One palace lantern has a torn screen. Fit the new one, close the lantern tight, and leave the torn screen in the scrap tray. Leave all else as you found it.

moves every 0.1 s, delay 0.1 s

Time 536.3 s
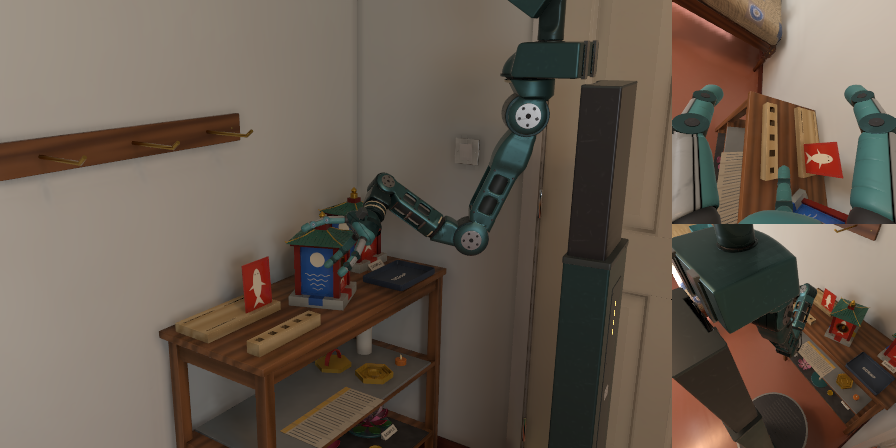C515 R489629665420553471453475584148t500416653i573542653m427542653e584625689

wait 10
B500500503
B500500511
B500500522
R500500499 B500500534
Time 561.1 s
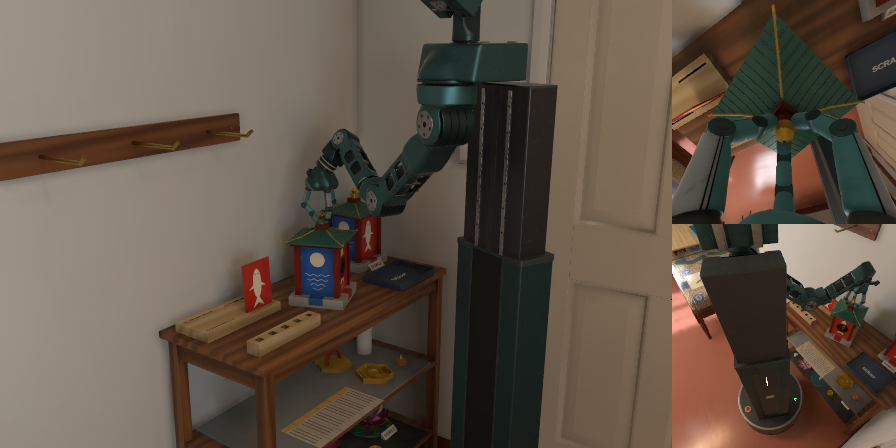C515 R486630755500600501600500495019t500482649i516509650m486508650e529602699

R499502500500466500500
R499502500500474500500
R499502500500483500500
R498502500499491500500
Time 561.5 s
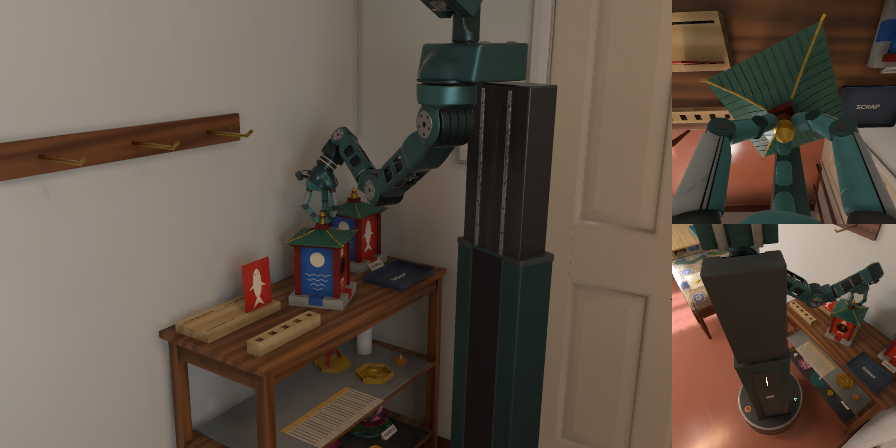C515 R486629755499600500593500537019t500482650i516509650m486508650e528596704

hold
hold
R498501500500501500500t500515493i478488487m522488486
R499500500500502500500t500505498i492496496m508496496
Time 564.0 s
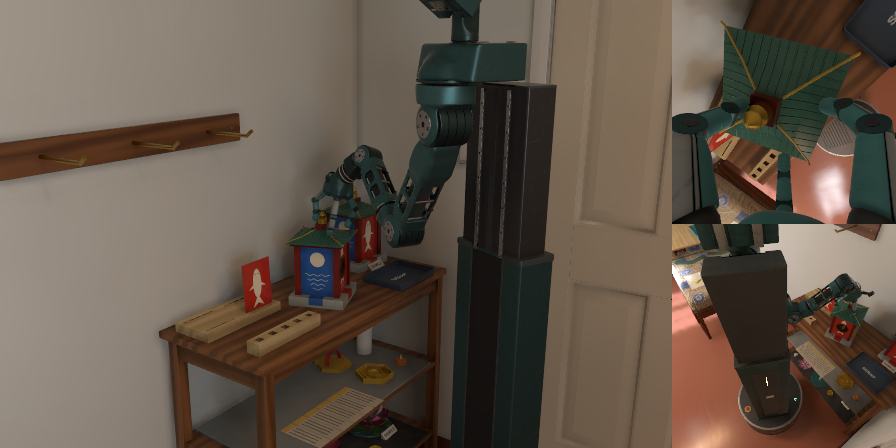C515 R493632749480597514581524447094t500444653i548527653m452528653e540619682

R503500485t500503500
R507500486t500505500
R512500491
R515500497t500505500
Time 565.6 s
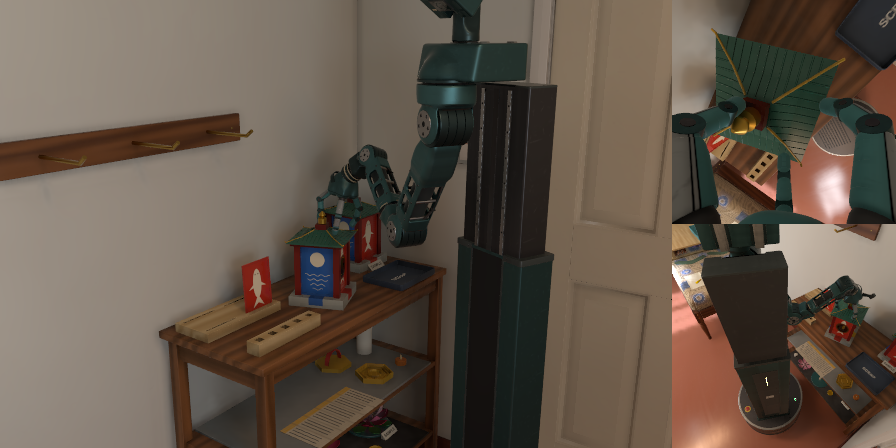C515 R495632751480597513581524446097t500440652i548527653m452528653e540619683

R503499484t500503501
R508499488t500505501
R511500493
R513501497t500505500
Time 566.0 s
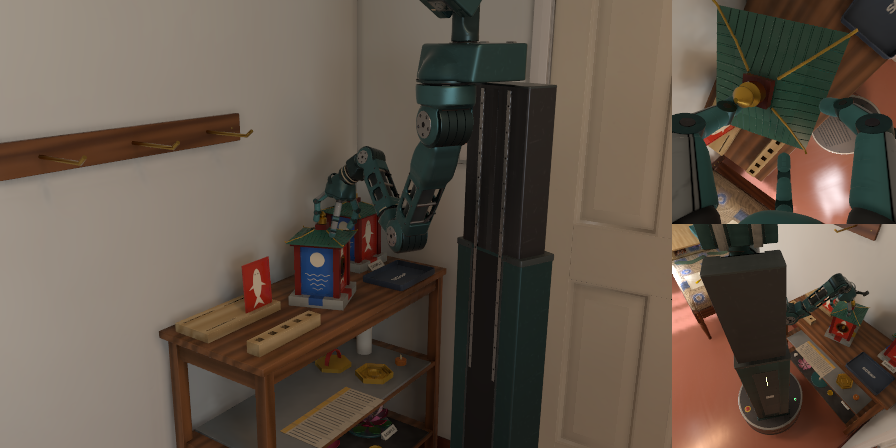C515 R495632744480597514581525447097t500440653i548527653m452528653e541621679

R515501503
R515500509t500504500
R512499516t500503500
R507500520
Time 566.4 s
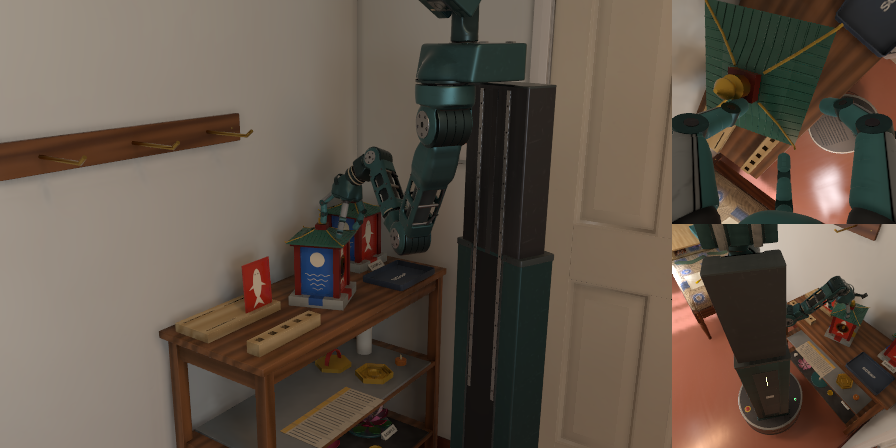C515 R500632743479597513582525449093t500446653i548527653m452528653e543622678

R499501518t500498500
R492500513t500496500
R486500507t500493500
R483500502
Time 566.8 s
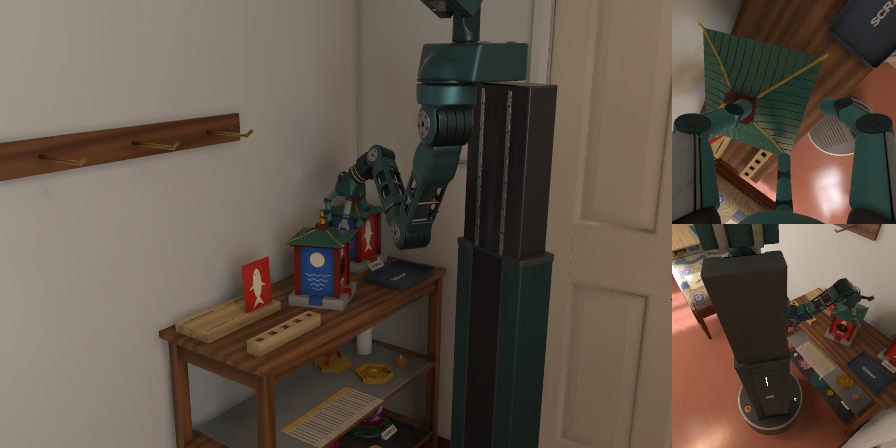C515 R501632750480597513581524447091t500449653i548527653m452528653e543620682

R482500496t500491500
R482500490
R487500484t500496499
R494500482
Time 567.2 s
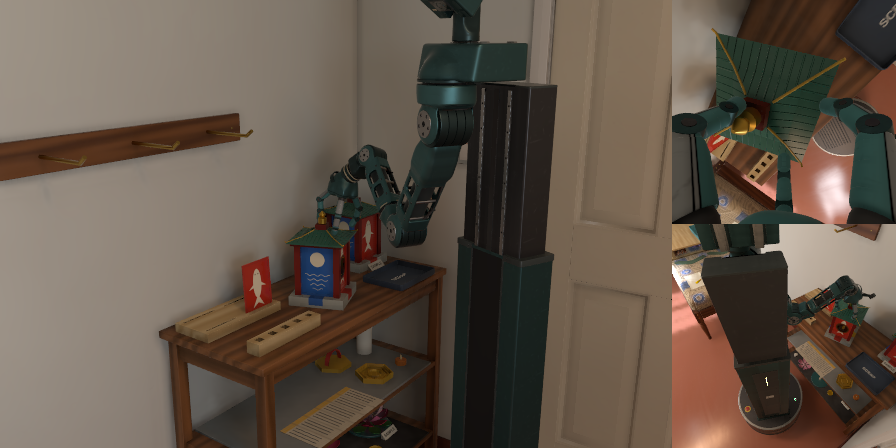C515 R495632751480597513581524446096t500441652i548527653m452528653e540619683

R503499484t500501500
R509499488t500503500
R512500493t500504501
R513501497
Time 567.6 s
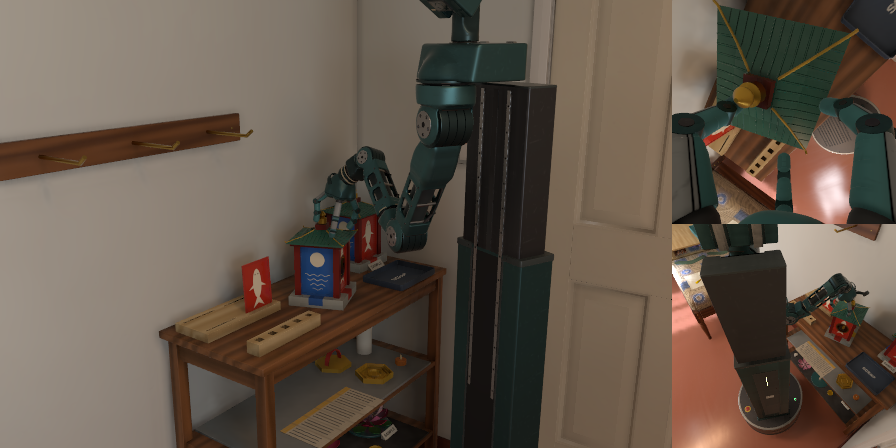C515 R495632744480597514581525447097t500440652i548527653m452528653e541621679

R515501503t500505501
R515500509t500504500
R512499516
R507500520
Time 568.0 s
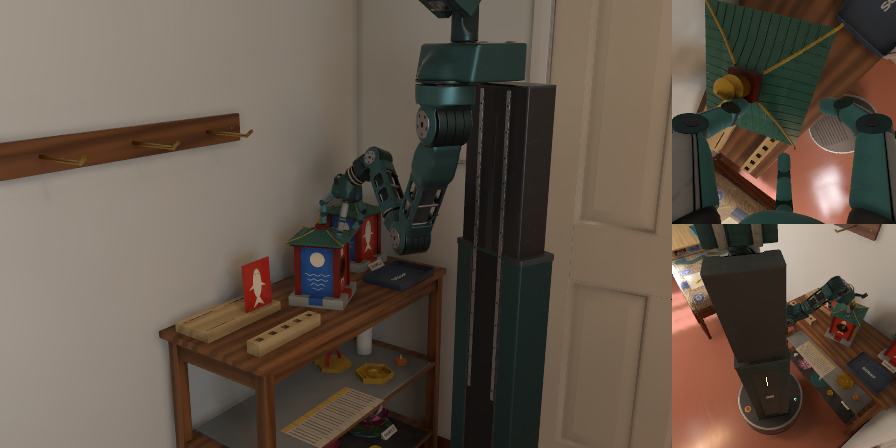C515 R500632743479597513582525449093t500446653i548527653m452528653e543622678

R499500519t500498500
R492500514t500495500
R486500508t500493500
R483500503t500492500
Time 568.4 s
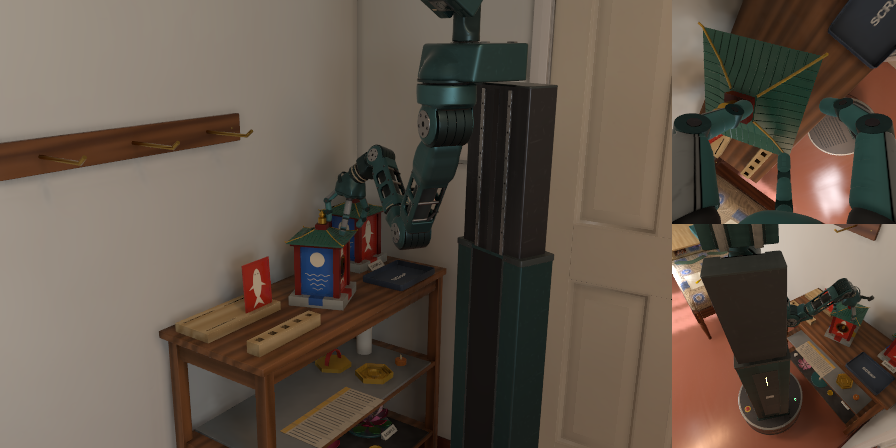C515 R501632750480597513581524447090t500450652i548527653m452528653e543620682

R482500497t500491501
R482500490t500491500
R486500483t500495500
R494500482
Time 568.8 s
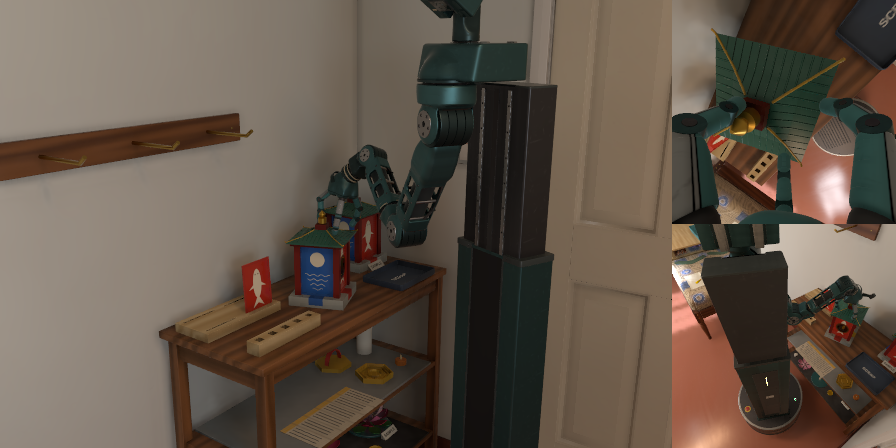C515 R495632751480597513581524446097t500440653i548527653m452528653e540619683

R503499485t500501500
R508499488t500504500
R512500493
R513501498t500505500
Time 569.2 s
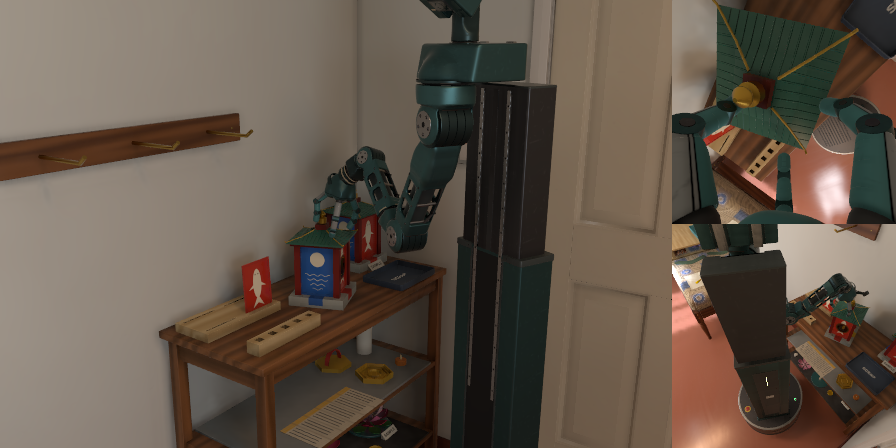C515 R495632744480597514581525447097t500440652i548527653m452528653e541621678

R515501503t500505500
R515500509t500505500
R512499516
R507500520
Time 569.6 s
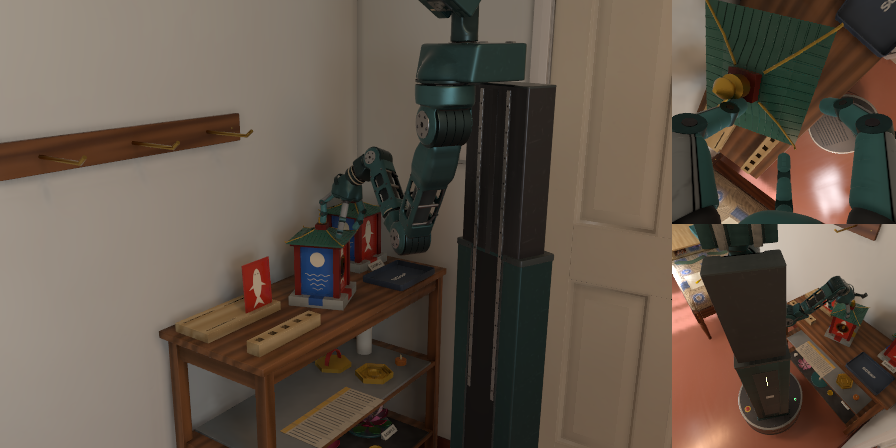C515 R500632743479597513582525449093t500446652i548527653m452528653e543622678

R499501518
R492500514t500496501
R486499507t500495501
R484500502t500494500
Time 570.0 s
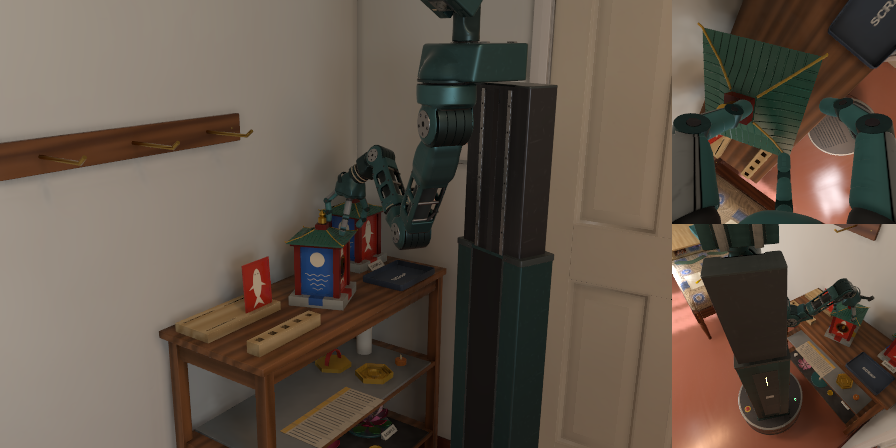C515 R501632750480597513581524447091t500449652i548527653m452528653e543620682

R483500496t500491500
R482500492t500491500
R481500493t500494500
R485500499t500499500
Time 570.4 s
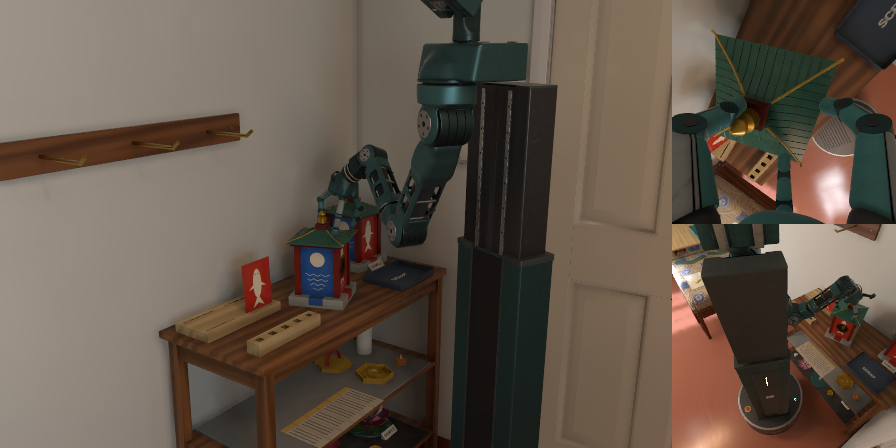C515 R495632751480597513581524446096t500441653i548527653m452528653e540619683

R493499503t500502500
Rt500504500
hold
hold
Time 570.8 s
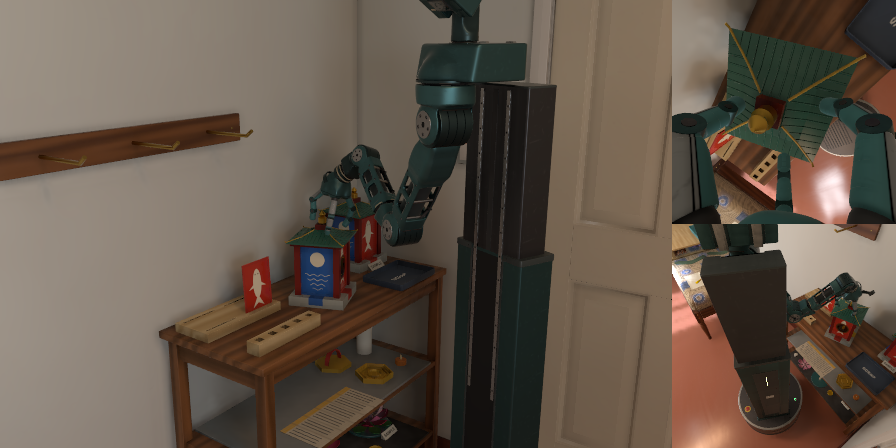C515 R491632751480597514581524447096t500442653i548527653m452528653e538618684

R505501495
R510501491
R507500489
R503500487
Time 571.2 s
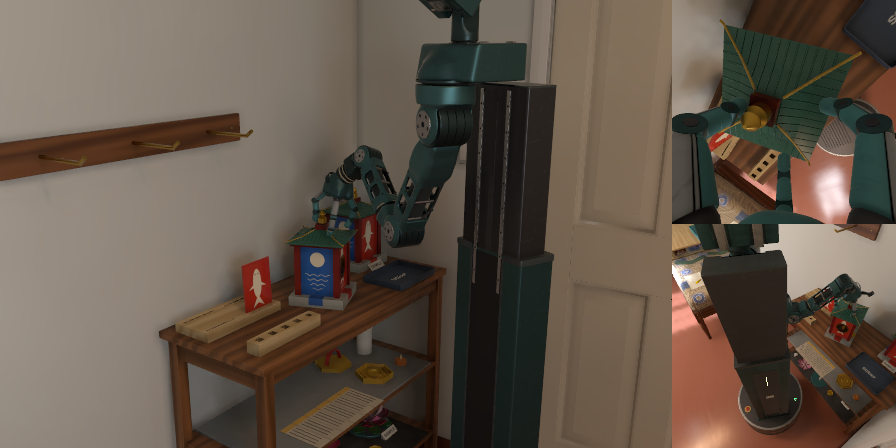C515 R493632749480597514582524447095t500444653i548527653m452528653e540619682

R504500486t500504500
R508500486t500505500
R512500490t500506500
R516500496t500506500
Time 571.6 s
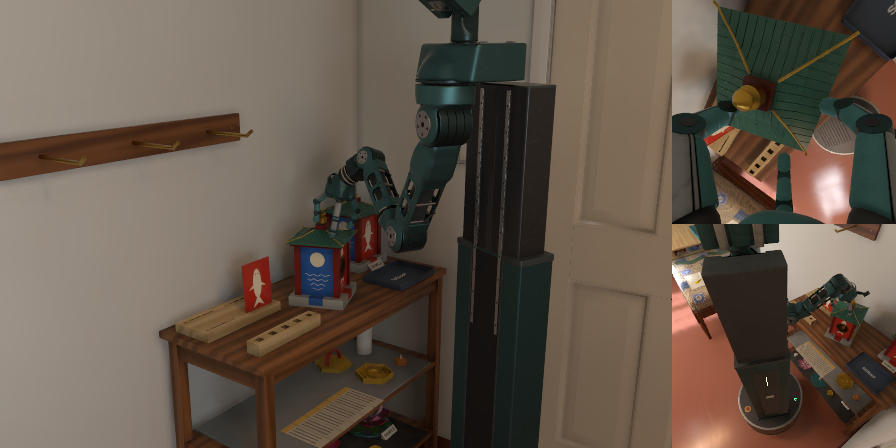C515 R495632744480597514582524448096t500441653i548527653m452528653e541621679

R516500503
R513500509
R508500514
R504500515t500498500
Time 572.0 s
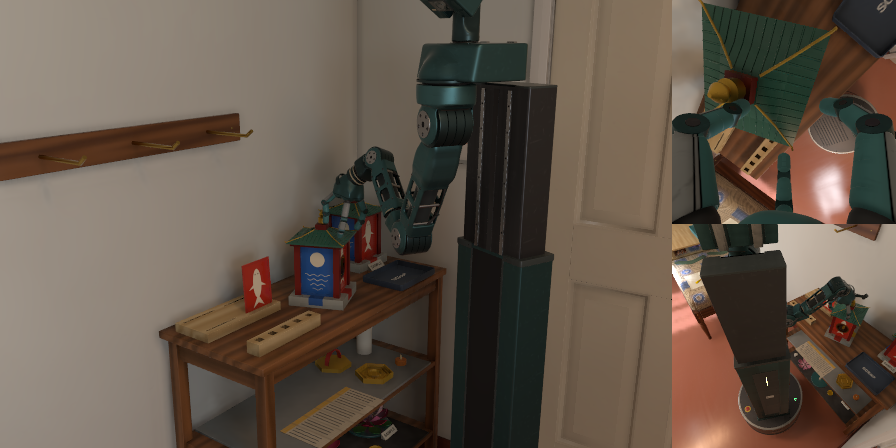C515 R501632744480597514582525448092t500447653i548527653m452528653e544622678

R498500514t500497500
R493500513t500495500
R487500509t500493500
R483500504t500491500
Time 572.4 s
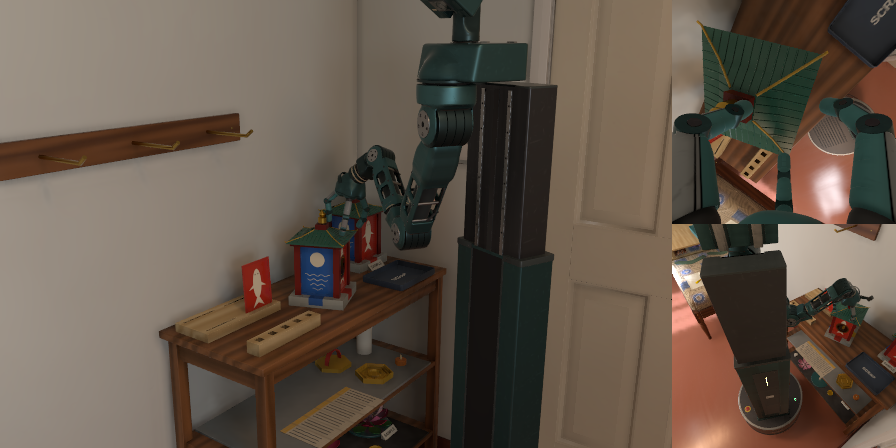C515 R501632750480597513581524447090t500450652i548527653m452528653e543620682

R482500497t500490500
R482500490t500490500
R487500483
R494499482500499500500
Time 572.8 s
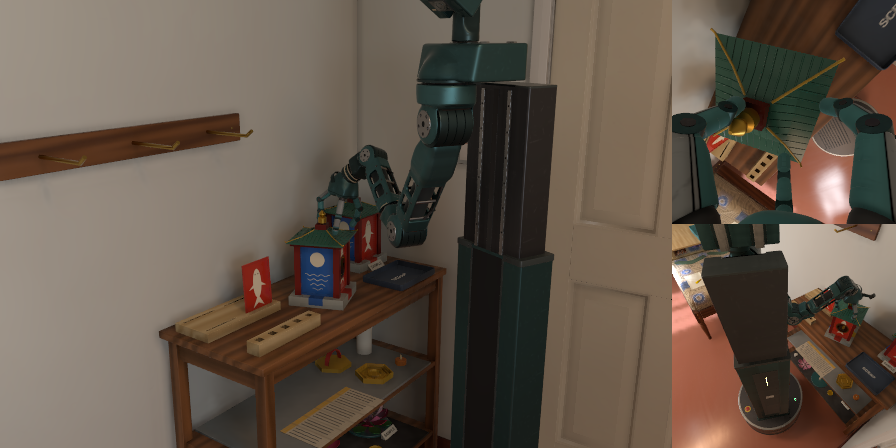C515 R495632751480597513581524447097t500440652i548527653m452528653e541619683

R503499485t500502500
R508500488t500503500
R512501492t500505500
R514500497t500506500
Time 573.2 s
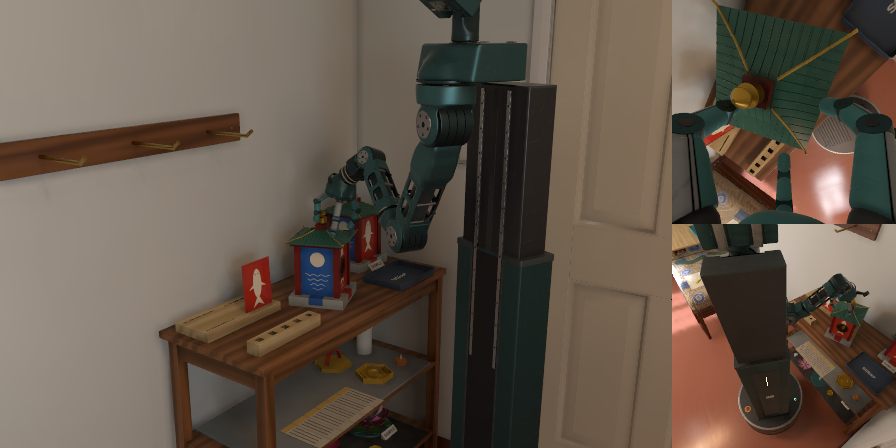C515 R495632744479597513582525448098t500439652i548527653m452528653e541621679

R515500503t500507500
R515500509
R512500515t500503500
R506500519
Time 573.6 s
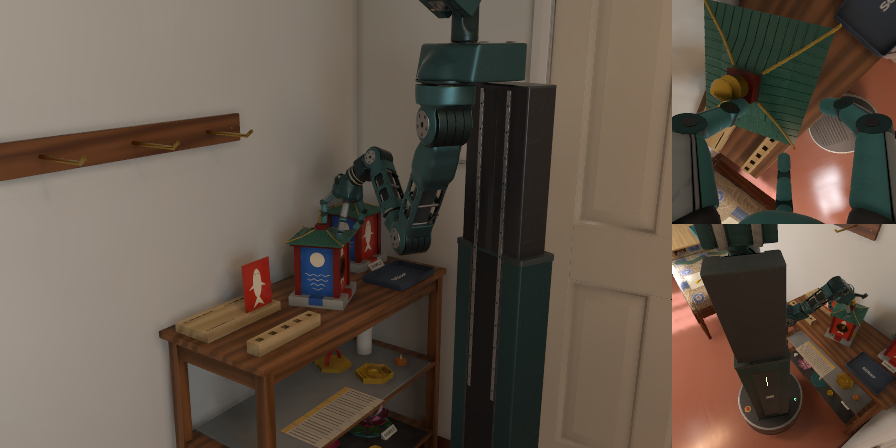C515 R500632743479597513582525448093t500446652i548527653m452528653e544622678

R498500517t500499501
R492500513t500497501
R487500507t500494501
R484500502t500493500
